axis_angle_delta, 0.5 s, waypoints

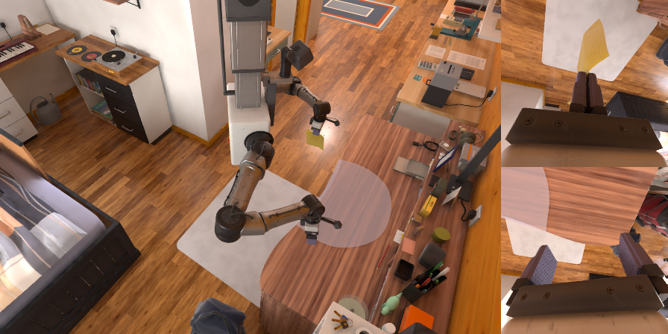R 237 -513 1077, 16 -5 -99, -29 -96 0, 94. L 414 155 1008, 0 0 -100, -50 -87 0, 2. Base. Camera -87 -1131 2229, 6 65 -76, 100 -8 1

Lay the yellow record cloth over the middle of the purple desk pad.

right position: -0.1 0.0 0.0; rotation: 0.16 0.98 -0.09 0.1
left position: -0.1 0.0 0.0; gripper: 0.4
base: 10.5 -7.9 -4.1
